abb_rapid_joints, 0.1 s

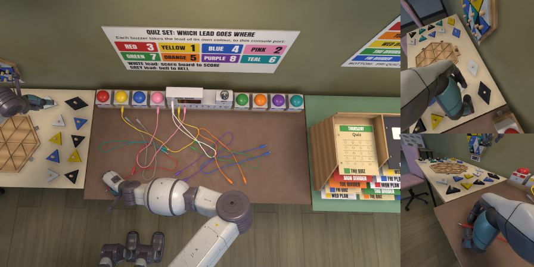R joints 92 46 -113 124 29 -30 77, 456 32 -2, -27 33 -90, 79 61 -1, 8, tips 24 38 132, 26 79 134, 9 54 92. L joints 99 49 -80 93 66 -90 140, 813 280 194, 25 -44 -86, 0 -89 45, 11, tips 24 -36 133, 26 -80 136, 8 -55 92. Torso joints 491. Base. Camera 469 -406 1236, 22 0 -98, 3 -100 1
T_ROB_R: MoveAbsJ [92.3,45.8,-113.1,123.9,29.3,-30.1,77.1], vmax, fine, tool0;
T_ROB_R: g_MoveTo 8.3;
T_ROB_R: Set_thumb [23.8,38.0,131.7];
T_ROB_R: Set_index [26.3,79.0,134.3];
T_ROB_R: Set_middle [8.7,54.3,92.5];
T_ROB_L: MoveAbsJ [99.3,48.7,-80.3,92.6,66.1,-89.8,140.4], vmax, fine, tool0;
T_ROB_L: g_MoveTo 10.7;
T_ROB_L: Set_thumb [24.3,-36.3,133.4];
T_ROB_L: Set_index [26.1,-80.4,135.7];
T_ROB_L: Set_middle [8.1,-54.6,92.3];
Set_torso [491.4];
Set_base [0.0,0.0,0.0];

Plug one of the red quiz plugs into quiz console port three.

T_ROB_R: MoveAbsJ [91.6,45.6,-112.9,123.5,28.7,-30.2,77.4], vmax, fine, tool0;
T_ROB_R: g_MoveTo 12.2;
T_ROB_R: Set_thumb [24.8,35.0,134.7];
T_ROB_R: Set_index [25.2,81.0,136.3];
T_ROB_R: Set_middle [8.7,54.3,92.6];
T_ROB_L: MoveAbsJ [99.3,48.7,-80.3,92.5,66.2,-89.8,140.4], vmax, fine, tool0;
T_ROB_L: g_MoveTo 10.9;
T_ROB_L: Set_thumb [24.3,-36.6,133.3];
T_ROB_L: Set_index [26.3,-79.6,135.6];
T_ROB_L: Set_middle [8.0,-54.6,92.5];
